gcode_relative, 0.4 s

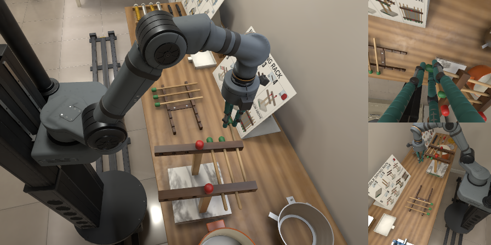R 575 2 228, 0 -3 -100, 89 -45 1, 23. Base. Camera 358 -462 900, 7 57 -82, 100 -8 3

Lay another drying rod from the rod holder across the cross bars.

G91 G1 X0.8 Y-9.4 Z-0.5 A0.0 B0.0 C0.0 S0.0
